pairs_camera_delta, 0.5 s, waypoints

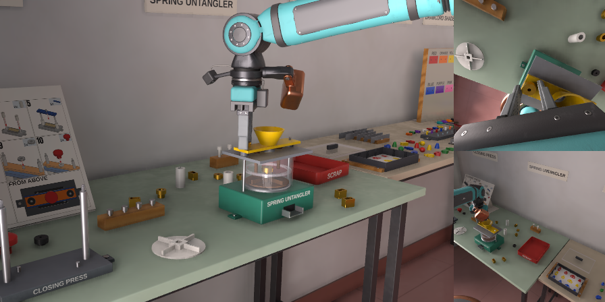R 39 -20 1109, -2 97 22, 19 -22 96, 34. Camera 396, 2 -97 -23

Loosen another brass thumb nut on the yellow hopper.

position x=+0 y=+0 z=+0 rotation rx=+0.0 ry=-0.1 rz=+0.0 grip=-20
